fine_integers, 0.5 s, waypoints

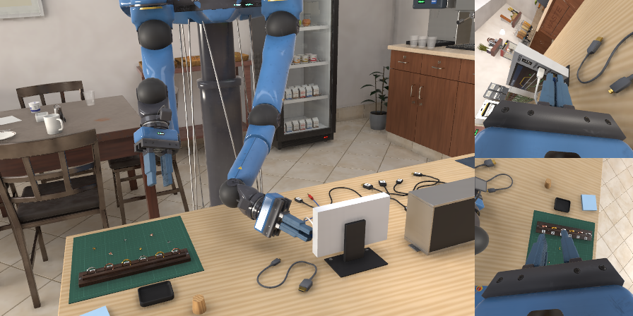R 629 -216 186, 58 0 -81, 44 -84 31, 30. L 740 104 64, 74 65 -19, 11 -39 -91, 7. Camera 1537 -132 566, -93 10 -35, 13 99 -6
62917,-21606,18577,27244,7992,8754,2993,74031,10398,6352,-17957,4369,-8810,697

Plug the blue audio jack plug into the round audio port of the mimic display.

63046,-21581,18512,27246,7998,8741,2993,75242,10731,6390,-17972,4378,-8832,0
